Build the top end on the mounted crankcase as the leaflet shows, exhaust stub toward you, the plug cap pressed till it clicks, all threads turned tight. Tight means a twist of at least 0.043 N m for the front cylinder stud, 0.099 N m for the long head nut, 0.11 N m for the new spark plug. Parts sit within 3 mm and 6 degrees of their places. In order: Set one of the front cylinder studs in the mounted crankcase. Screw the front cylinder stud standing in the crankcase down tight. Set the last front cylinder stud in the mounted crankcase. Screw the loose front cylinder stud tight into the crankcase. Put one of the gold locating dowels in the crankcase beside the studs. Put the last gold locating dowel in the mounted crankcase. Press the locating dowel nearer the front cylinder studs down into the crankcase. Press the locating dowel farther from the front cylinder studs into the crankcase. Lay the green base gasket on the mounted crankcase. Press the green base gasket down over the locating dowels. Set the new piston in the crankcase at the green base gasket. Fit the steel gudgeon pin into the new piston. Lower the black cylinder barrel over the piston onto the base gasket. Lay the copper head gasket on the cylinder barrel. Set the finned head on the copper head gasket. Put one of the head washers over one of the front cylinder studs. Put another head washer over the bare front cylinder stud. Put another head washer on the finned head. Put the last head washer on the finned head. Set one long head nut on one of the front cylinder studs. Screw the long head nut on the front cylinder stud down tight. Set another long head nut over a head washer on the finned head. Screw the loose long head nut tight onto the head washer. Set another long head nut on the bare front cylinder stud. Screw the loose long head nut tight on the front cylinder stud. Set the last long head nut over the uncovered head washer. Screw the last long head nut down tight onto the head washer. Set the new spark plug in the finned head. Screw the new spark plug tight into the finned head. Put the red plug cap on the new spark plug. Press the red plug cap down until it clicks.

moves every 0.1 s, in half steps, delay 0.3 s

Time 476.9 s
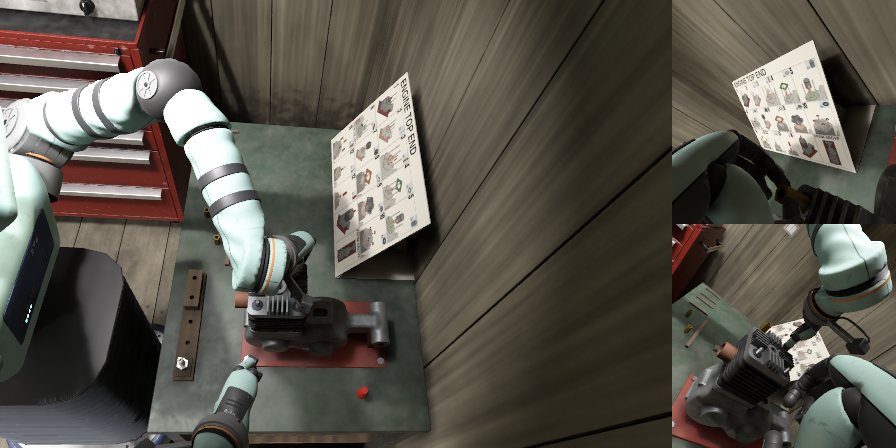C558 R490676289507598520534479592014t514520591i514558592m506536562e436668211 L508686346502600504450505414002t515472590i515451592m505464559e454626385

L498498504500550500500
L498498504500550500500i508529471m500500497
L498498504500550500500e513538560
L498498504500552500500
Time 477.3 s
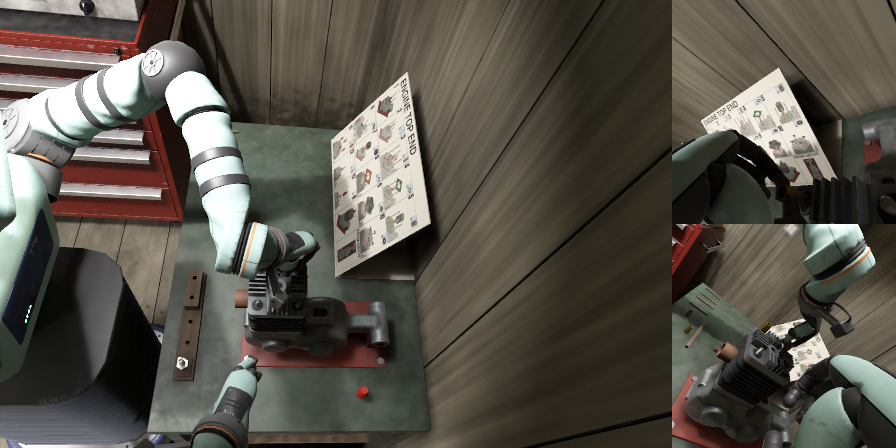C558 R490677290507598520534479592014t514520591i514558592m506536562e436668211 L508686345504600503422505438002t515471591i515451592m505464556e456628397

L500498504500552500500
L500498504501542498500t504472476m500499499
L498498504499522497500
hold
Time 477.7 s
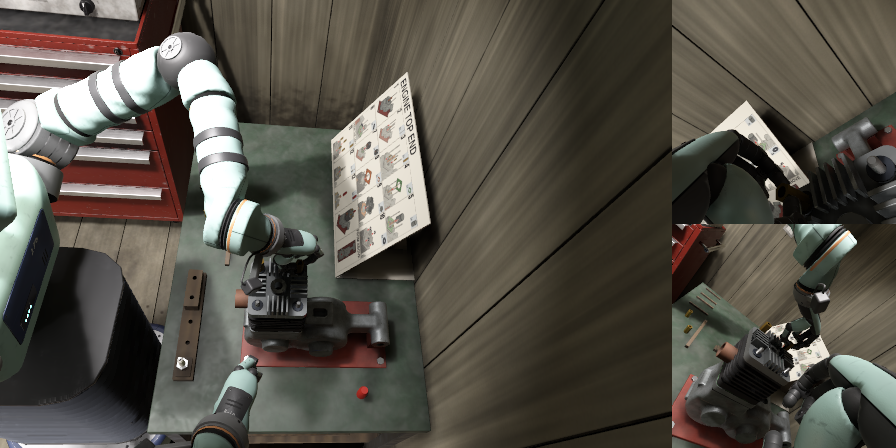C558 R490677290507598520534479592014t514520591i514558592m506536562e436668211 L509686346504600501404505472002t516472591i515451593m505464554e457635410

L499498502500502500500
hold
hold
L499498502500520500500
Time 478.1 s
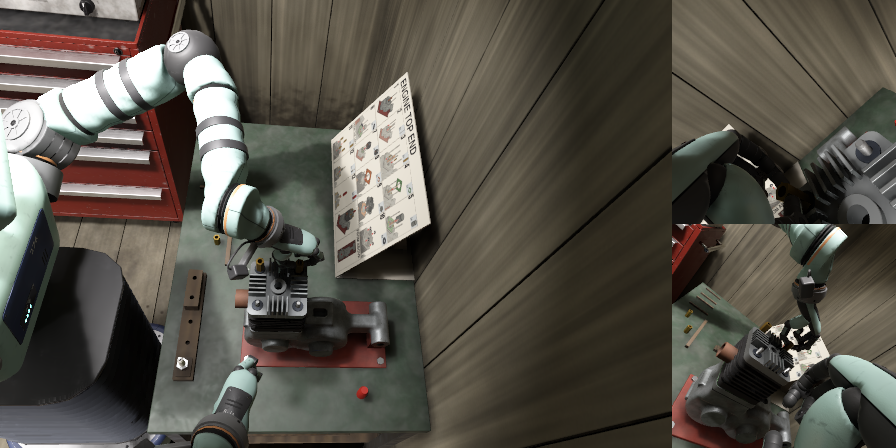C558 R490677289507598520534479592014t514520591i514558592m506536562e436668211 L509686346505600501401505486002t516472591i515451593m505463553e457637413

L499498502500538500500
L499498502500544500500
L499498502500544500500
L499498502498544499500
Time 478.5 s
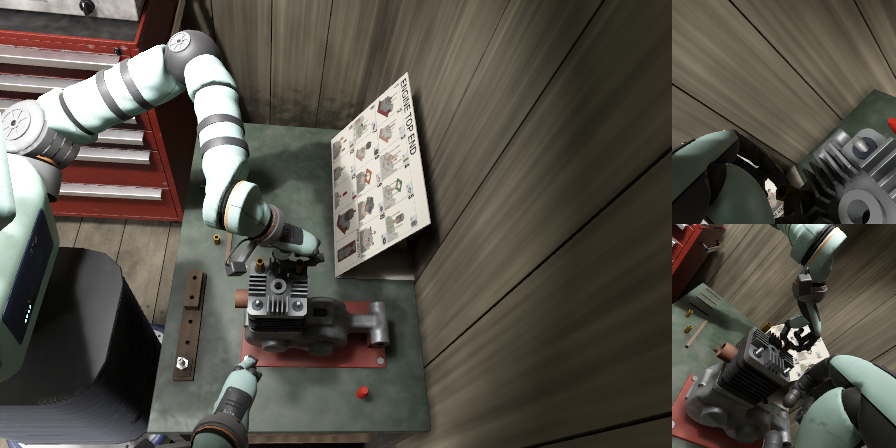C558 R490677290507598520534479592014t514520591i514558592m506536562e436668211 L509686346505600500400505500002t516471591i515450593m505463553e457640417

L500498500498546499500
L498498499500546500500
L498498499500542500500
L497498497500526500500
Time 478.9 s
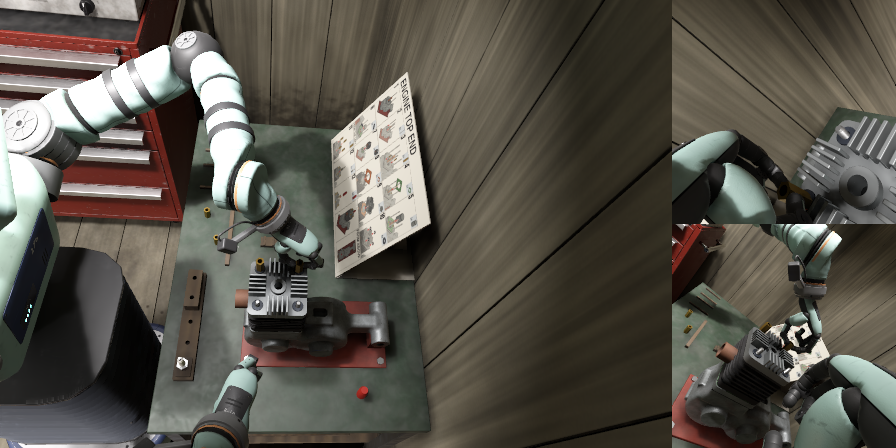C558 R490676290507598520534479592014t514520591i514558592m506536562e436668211 L509686346505600498405505532002t520472591i515450593m505463553e457646424

Lt497473475i508529469
hold
hold
L498496499
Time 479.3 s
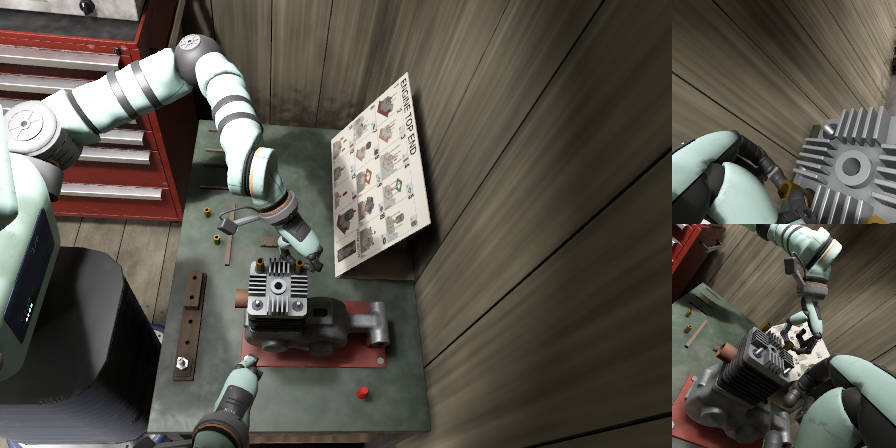C558 R490676290507598520534479592014t514520591i514558592m506536562e436668211 L509686346504600497413505550002t522471591i515450593m505463553e457650427

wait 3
Lt496481487i505522483
Lt499496498i501505498
Lt500501500i500499500
Lt500502500i500498500
Lt500502500i500497500
Lt500502500i500497500
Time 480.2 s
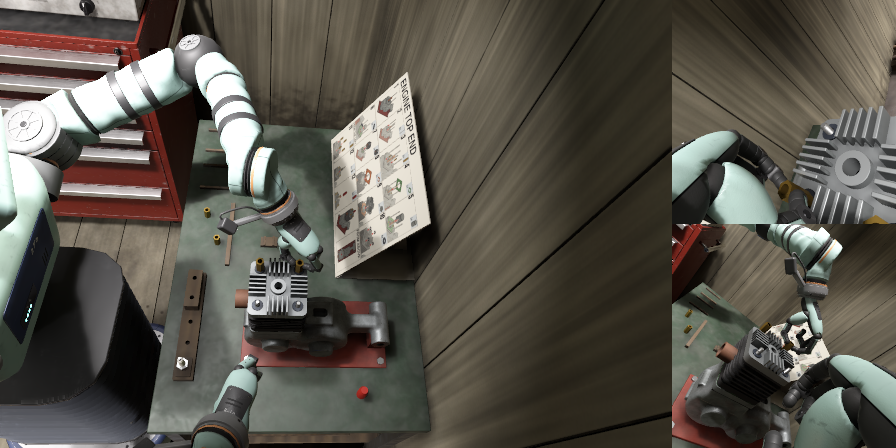C558 R490677290507598520534479592014t514520591i514558592m506536562e436668211 L509686346504600497413505550002t522472591i515450593m505463553e457650427

Lt498507499i499494499m500501503
Lt495506500m500500505
Lt494504500m500500505
Lt495501500i500499499m500500505
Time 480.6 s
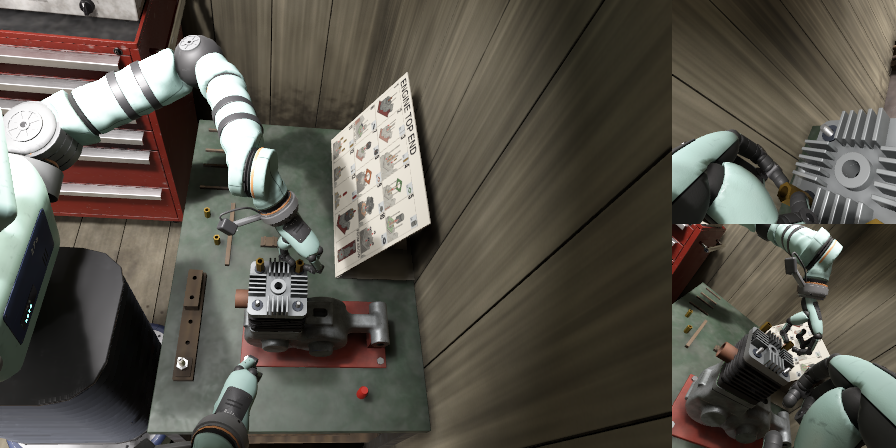C558 R490677289507598520534479592014t514520591i514558592m506536562e436668211 L509686346504600497414505550006t522474591i515447593m505463553e457650427

L497490503t497500500m500500505
L494468508500504500500
L490456524500510500500t499501500i500498500
L483464549499518497500t499501500m500500501
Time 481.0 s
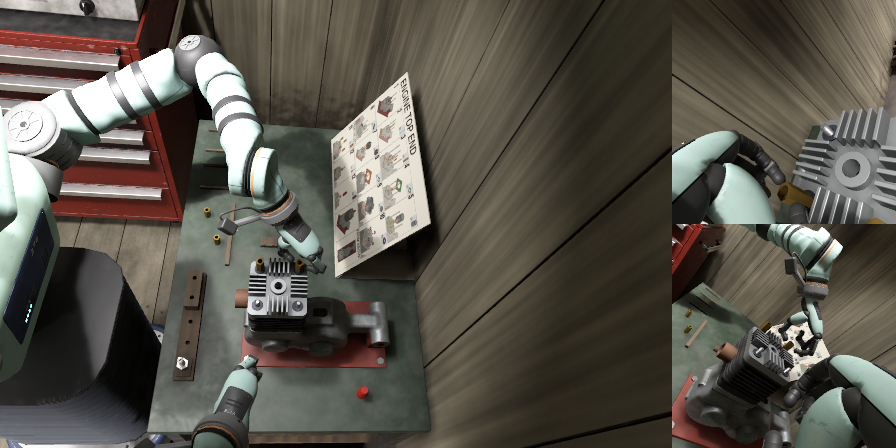C558 R490677290507598520534479592014t514520591i514558592m506536562e436668211 L509686346504600497414505550013t516479591i514443592m505463559e457650427

L480488567498524499500i500499500
L481520570500528500500
L483546560502528501500
L481562549501528503500
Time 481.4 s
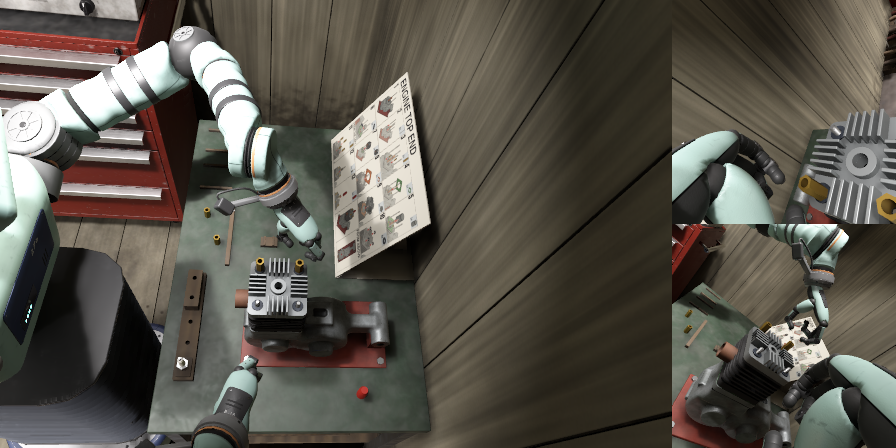C558 R490677289507598520534479592014t514520591i514558592m506536562e436668211 L507679353505600497419506559014t515479591i514441592m505463562e451650435

L473572543499528502500
L459580543500530500500
L447584542500532500500
L437582540500532500500
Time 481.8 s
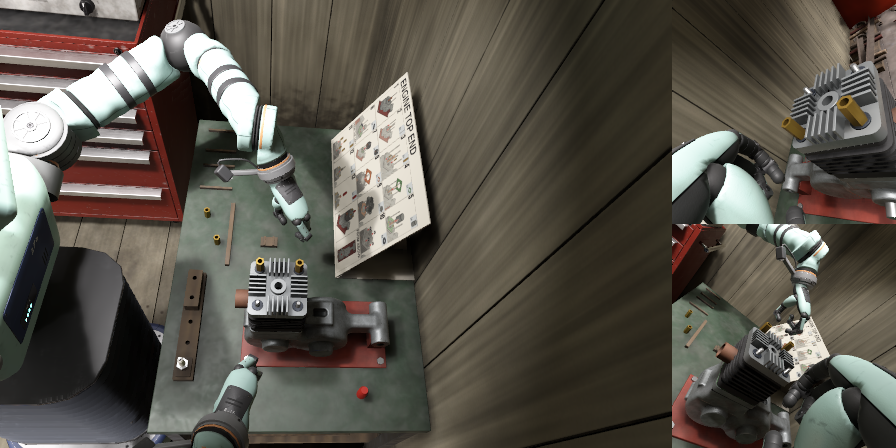C558 R490677290507598520534479592014t514520591i514558592m506536562e436668211 L503690365503600496434505575014t514479591i514441592m505463562e444660446

L431580538500532500500
L430580535502532501500
L430580535502534501500
L430578535502534501500
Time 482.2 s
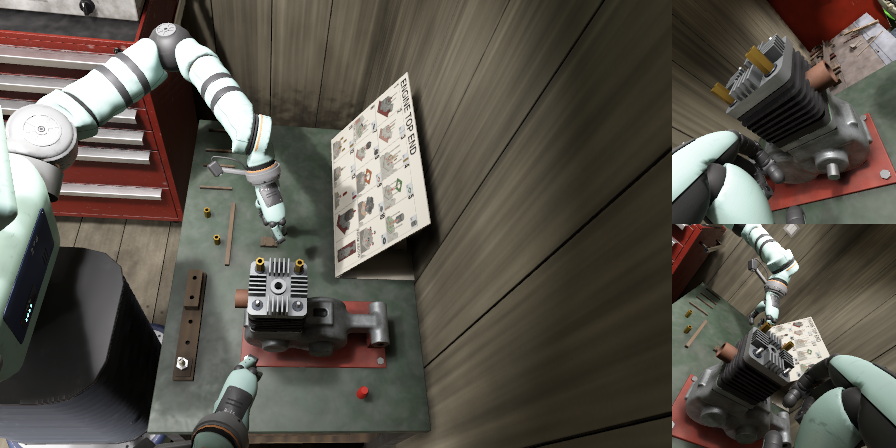C558 R490676290507598520534479592014t514520591i514558592m506536562e436668211 L491709374503600495453506588014t514479591i514441592m505463562e433668456

L430578537501532503500
L430578535499532502500
L436572531500530500500
L450554524500524500500e479512508
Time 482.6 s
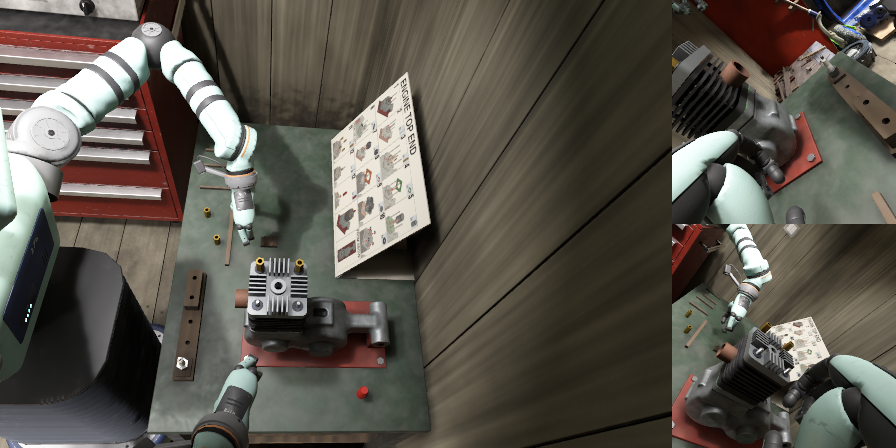C558 R490677290507598520534479592014t514520591i514558592m506536562e436668211 L476727382502600495477505597014t514479591i514441592m505463562e422674462

L467534516502516501500
L483516508502508501500
hold
hold
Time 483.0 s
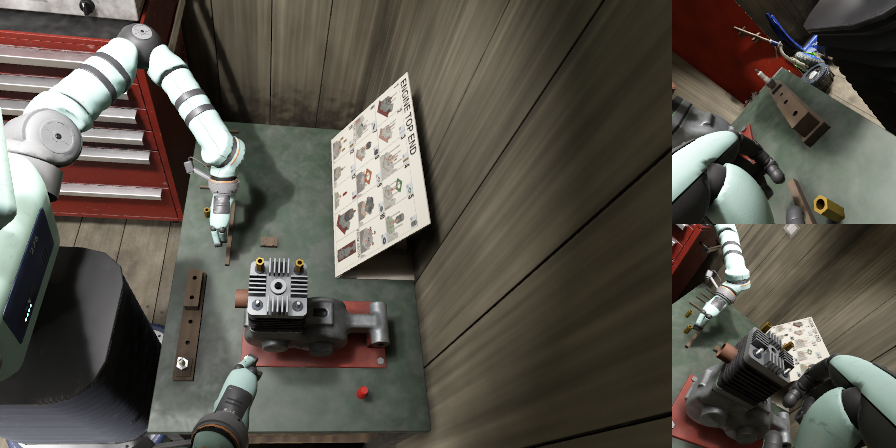C558 R490676290507598520534479592014t514520591i514558592m506536562e436668211 L464742388500600494496506600014t514479591i514441592m505463562e417677464

hold
hold
hold
L501496498
hold
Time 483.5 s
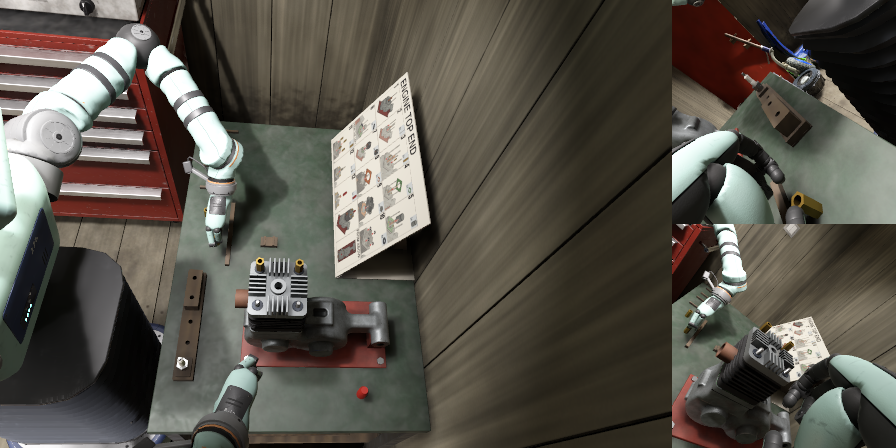C558 R490676290507598520534479592014t514520591i514558592m506536562e436668211 L462743389500600495498505600014t514479591i514441592m505463562e416677464

L498498499
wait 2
L500510500
L501524498
L501524498
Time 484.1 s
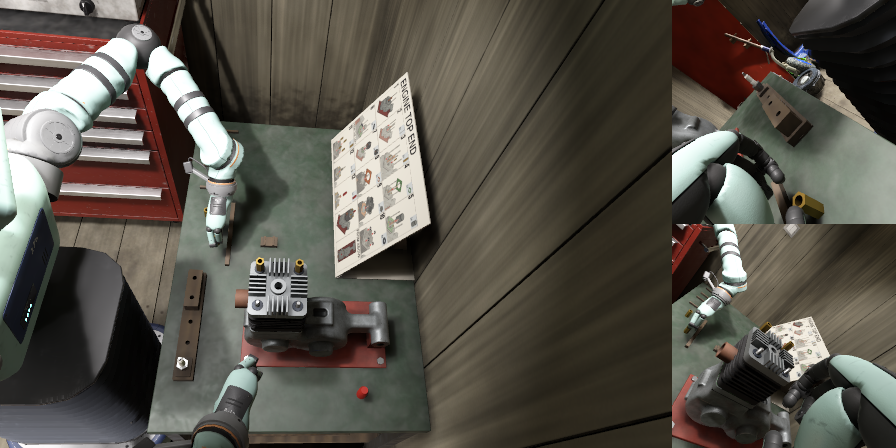C558 R490677290507598520534479592014t514520591i514558592m506536562e436668211 L463743389500600495498505600014t514479591i514441592m505463562e417677464

L498516499
L497508501
hold
hold
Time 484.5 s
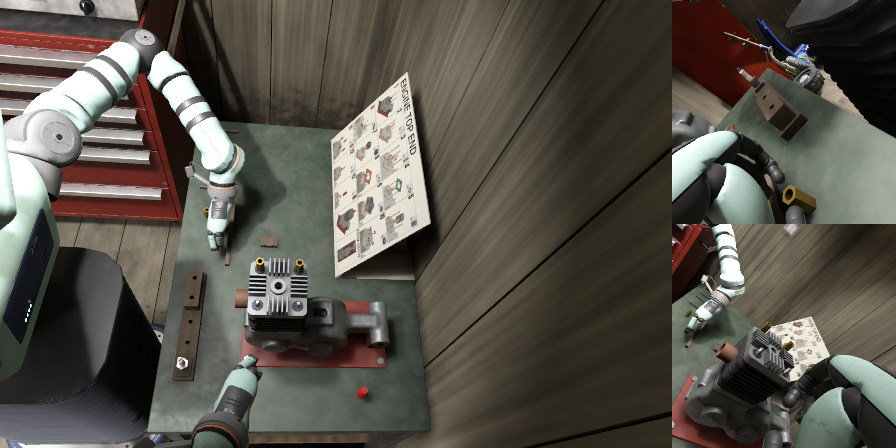C558 R490677290507598520534479592014t514520591i514558592m506536562e436668211 L463748389500600495498505600014t514479591i514441592m505463562e418681463

L498496499t500497500i500503500
Lt500495500i500505500
hold
Li500505500
Li501505500
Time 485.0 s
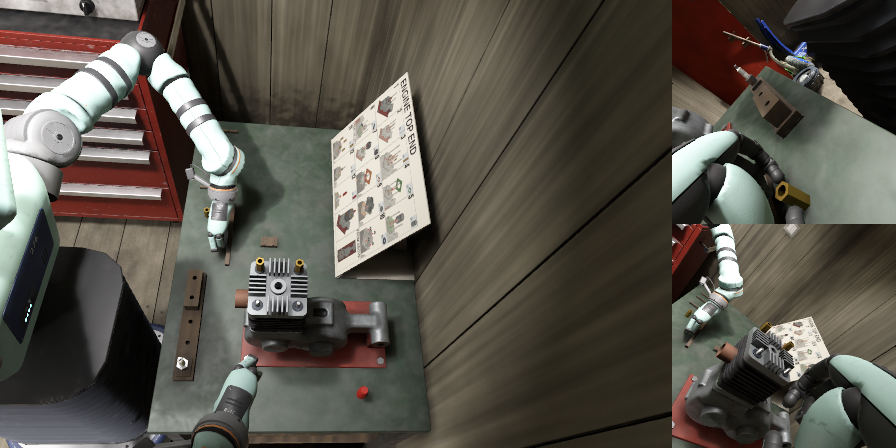C558 R490677290507598520534479592014t514520591i514558592m506536562e436668211 L463749389500600495498505600013t514478591i514443592m505463562e418681463

Lt500499500i501505500
Lt500498500i501505500
Lt500497500i500505500
Lt500501499i500501499
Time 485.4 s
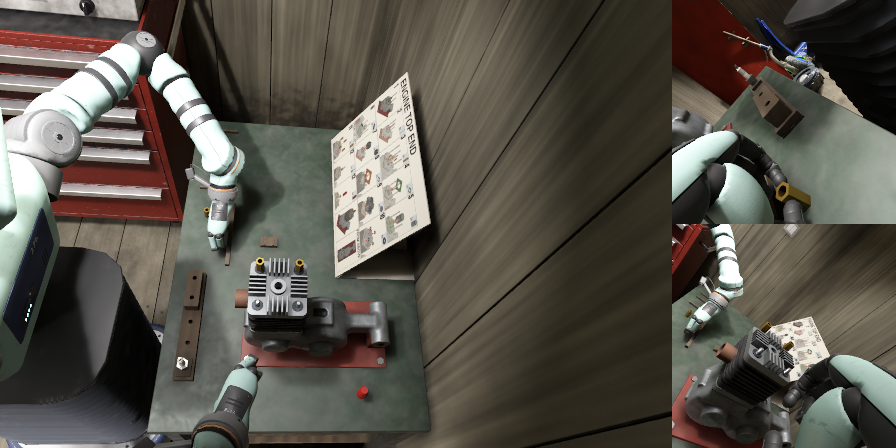C558 R490677290507598520534479592014t514520591i514558592m506536562e436668211 L463749389500600495498505600006t514474591i515449592m505463562e418681463

Lt500499498i500502498m500500499
Lt501496497i501504497m500500497
Lt501494497i501505497
Lt501494498i501506498m500500497
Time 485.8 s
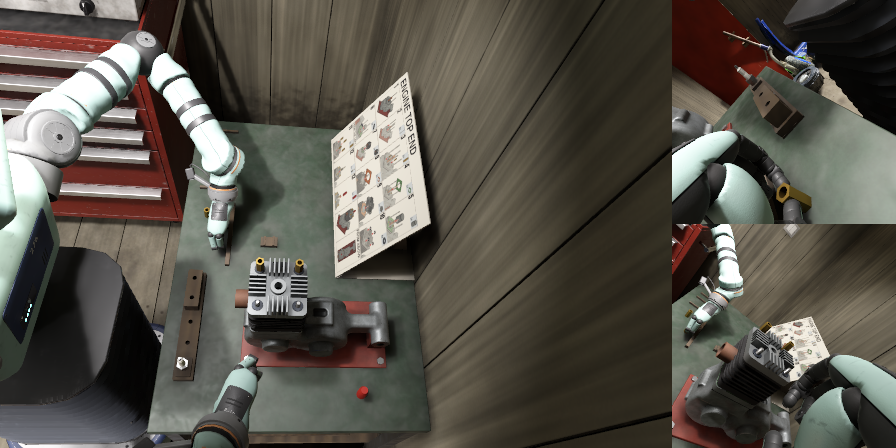C558 R490677290507598520534479592014t514520591i514558592m506536562e436668211 L463749389500600495498505600005t514474591i515451592m505463562e418681463

Lm500500497
hold
Lm500500497
hold
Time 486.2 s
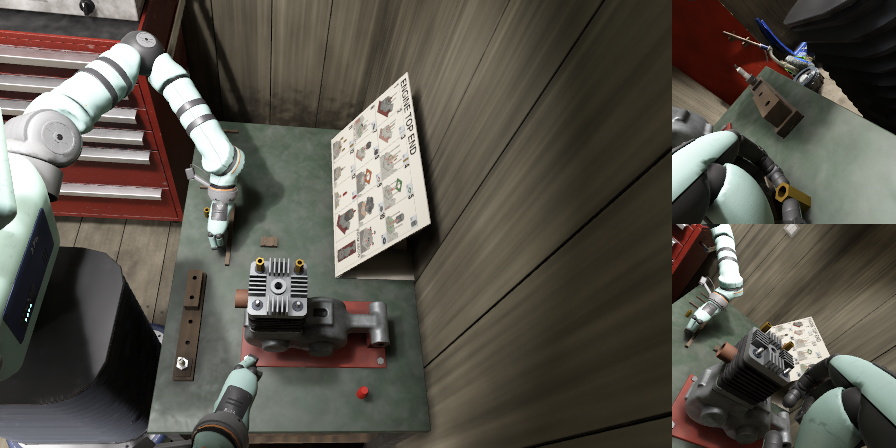C558 R490677290507598520534479592014t514520591i514558592m506536562e436668211 L463749389500600495498505600003t515474590i515452591m506463558e418681463

L499492497
L501466492500494500500m500500498
L507436483500488500500
L512414472500478500500
L517400461500470500500i501506497m500499498
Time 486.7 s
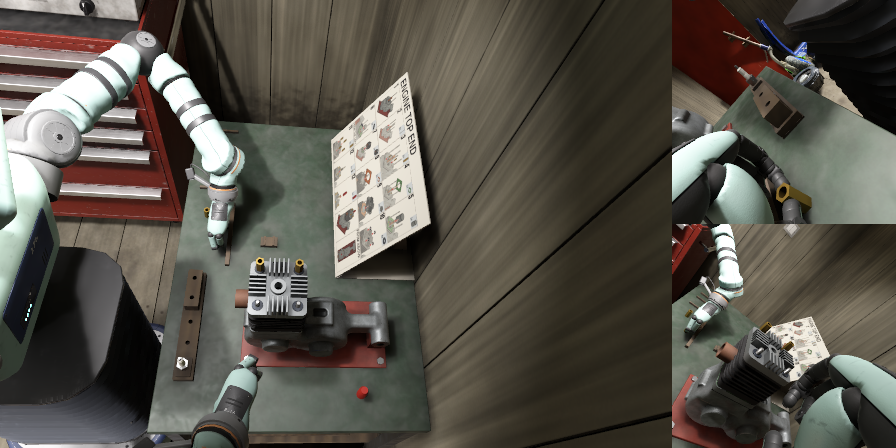C558 R490677290507598520534479592014t514520591i514558592m506536562e436668211 L463747388500600495497505600003t515474590i515452592m506463555e418679463

L517394455500468500500
L518396458500468500500
L518396458498468499500
L518394458497468501500
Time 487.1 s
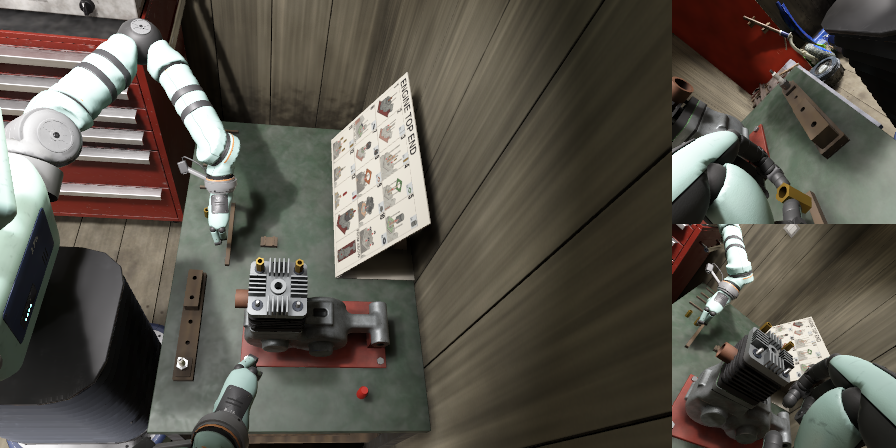C558 R490676290507598520534479592014t514520591i514558592m506536562e436668211 L467728382501600495479505598004t515474590i515452592m506463553e420670463

L516394457497468501500
L518396458498468499500
Re502502501 L519396456500468500500e546452465
L520396454500466500500
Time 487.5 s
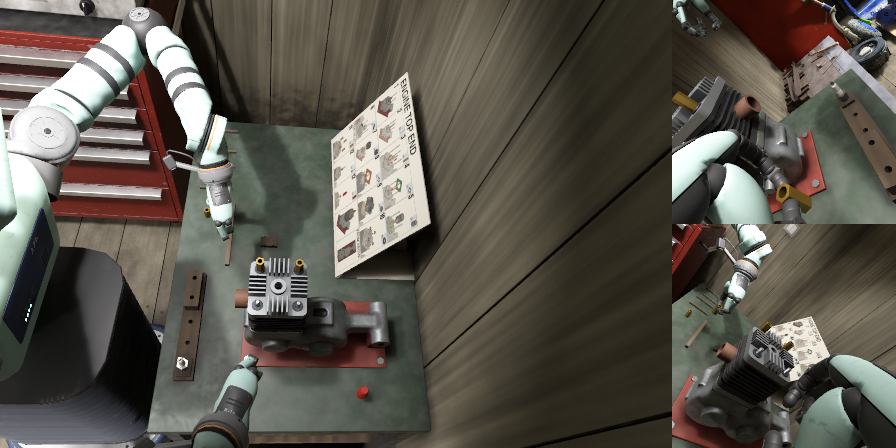C558 R490677290507598520534479592014t514520591i514558592m506536562e436668211 L471705372502600496456505590004t515474590i515452592m506462552e427662459

L525406443498464499500
L531422428498462499500
L539450414498460499500
L544478403498462499500
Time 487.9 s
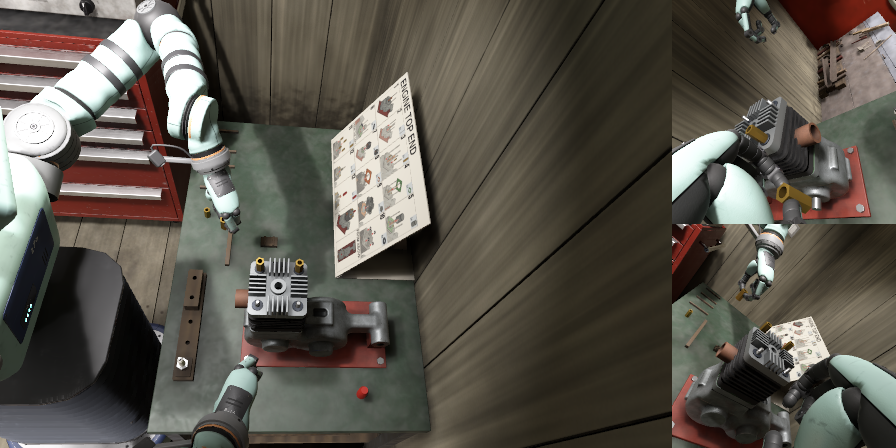C558 R490677290507598520534479592014t514520591i514558592m506536562e436668211 L476683362503600497435505576004t515474590i515452592m506462552e438650449

L546500398498464499500
L544516403499468497500
L533530425499476497500
L521536450498484499500
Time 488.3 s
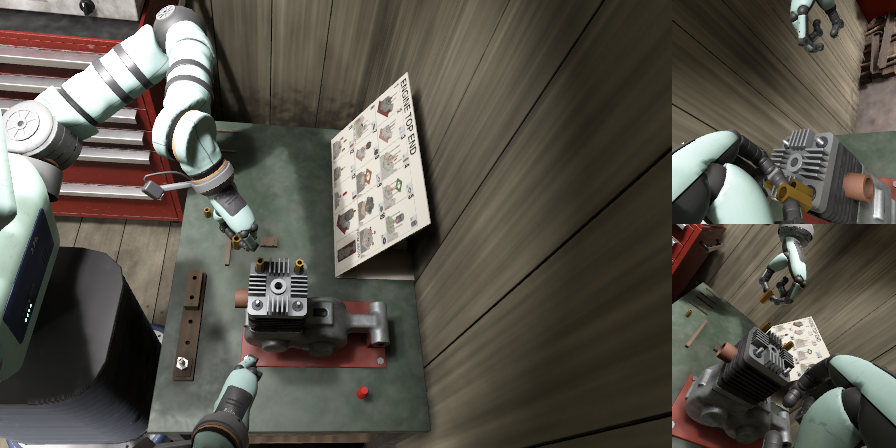C558 R490677290507598520534479592014t514520591i514558592m506536562e436668211 L486674343504600497416504554004t515474590i515452592m506462552e453641427

L510524478498492499500
hold
hold
hold
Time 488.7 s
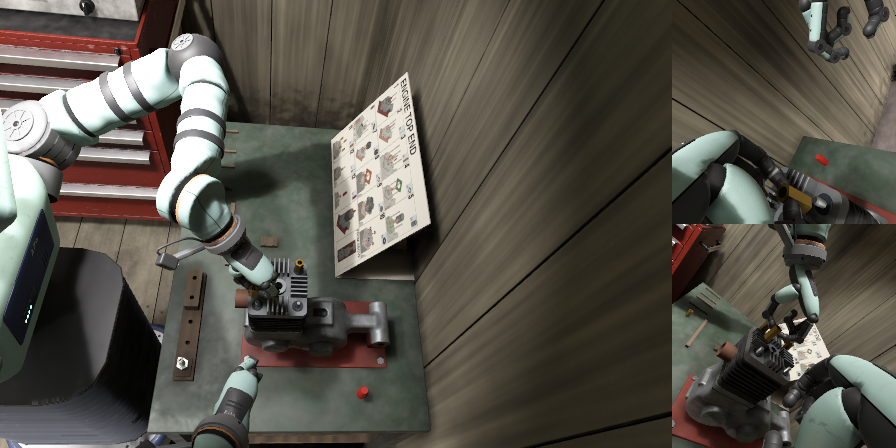C558 R490677289507598520534479592014t514520591i514558592m506536562e436668211 L493681328504600498408505540004t515474590i515452592m506462552e459640413

hold
hold
hold
L498498504
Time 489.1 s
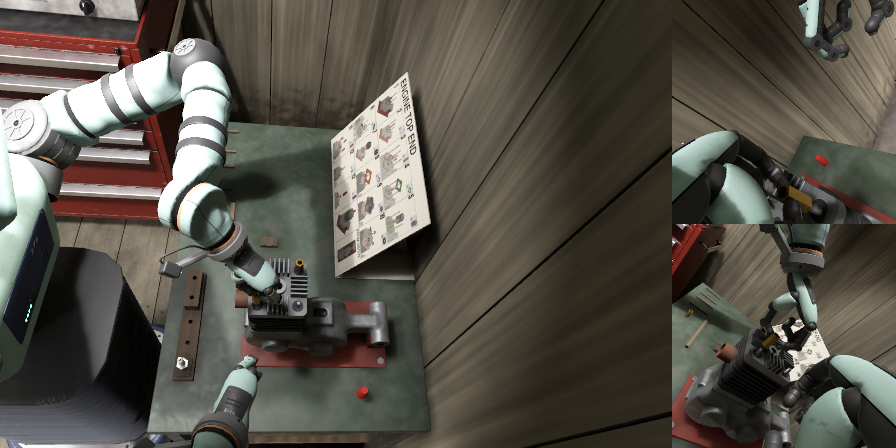C558 R490677290507598520534479592014t514520591i514558592m506536562e436668211 L493681328505600498408505540004t515474590i515452592m506462552e459641413

L498498506
hold
hold
hold
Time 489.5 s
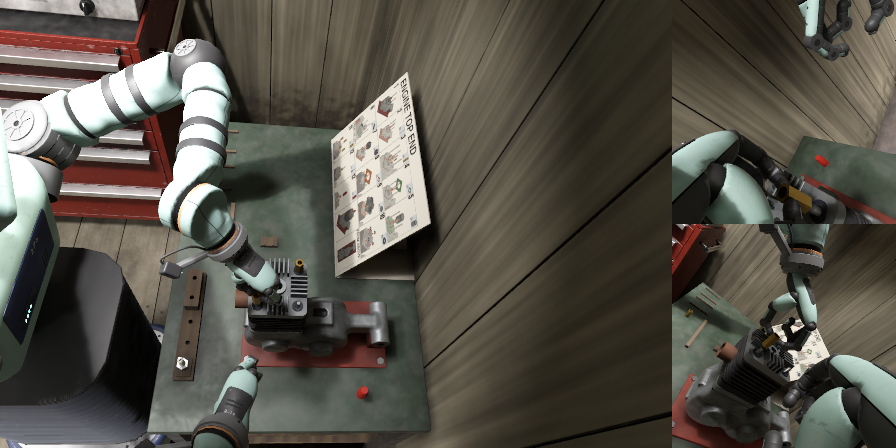C558 R490677289507598520534479592014t514520591i514558592m506536562e436668211 L493681328505600498408505540004t515474590i515452592m506462552e459641413

L497504501499498497500
L499510502
L499510502499500497500
L497508501
hold
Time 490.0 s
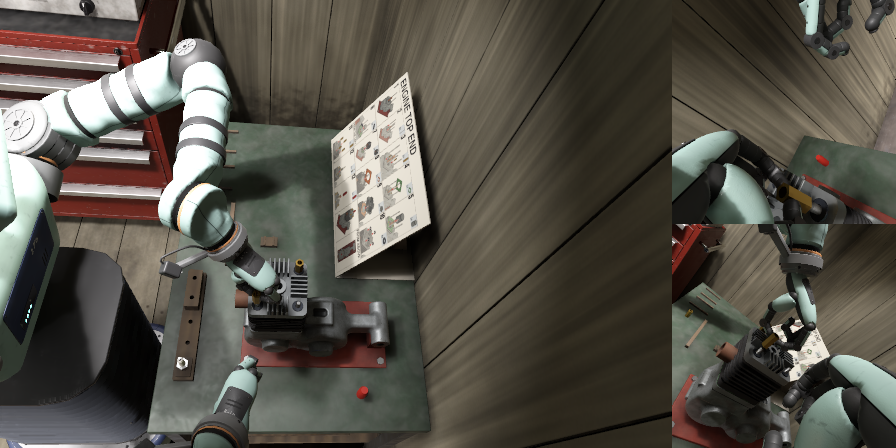C558 R490677289507598520534479592014t514520591i514558592m506536562e436668211 L493683328506600498408506539004t515474590i515452592m506462552e459642413

L497498503
hold
hold
L497500501t500493498i501507496
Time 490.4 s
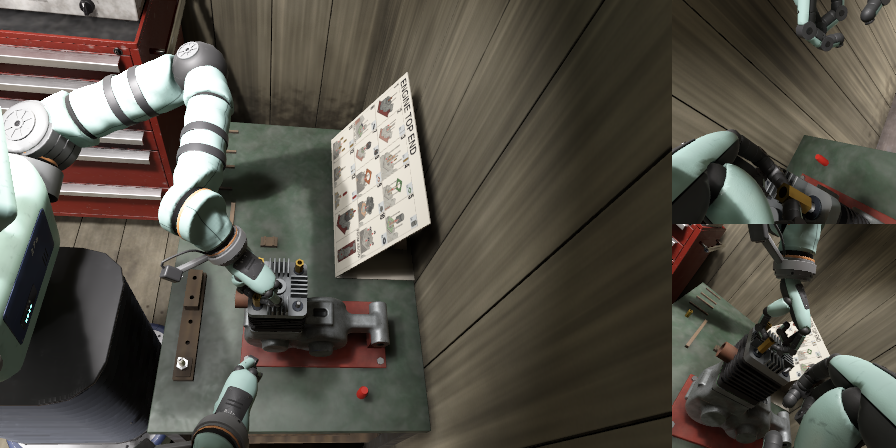C558 R490677290507598520534479592014t514520591i514558592m506536562e436668211 L493684328506600497408507539004t515474590i515452592m506462552e460642413

L497502501500508500500t500491497i502509495
L497500501501544503500
L496500500503582503500t501490496i502510494
L497498503501600503500
